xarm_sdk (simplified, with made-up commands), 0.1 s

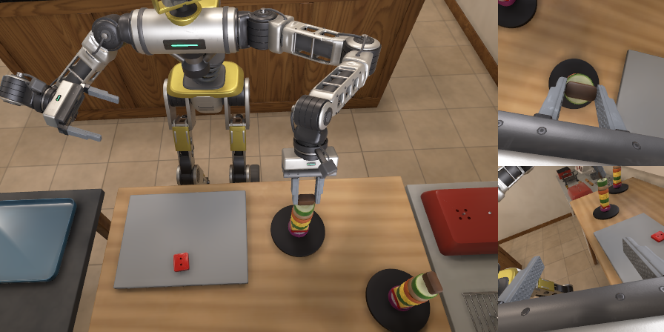R 356 -176 1124, 12 93 -34, 99 -14 -4, 110. L 552 318 1068, 43 2 -90, 5 -100 0, 39. Camera 881 213 1732, -53 -3 -85, -2 100 -3
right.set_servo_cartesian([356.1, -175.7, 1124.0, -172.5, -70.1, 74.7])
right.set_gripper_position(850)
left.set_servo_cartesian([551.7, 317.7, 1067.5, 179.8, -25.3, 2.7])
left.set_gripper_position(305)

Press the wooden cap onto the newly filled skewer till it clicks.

right.set_servo_cartesian([356.1, -175.3, 1123.8, -172.5, -70.0, 74.8])
left.set_servo_cartesian([551.4, 318.7, 1067.6, 179.6, -24.9, 2.8])
left.set_gripper_position(544)
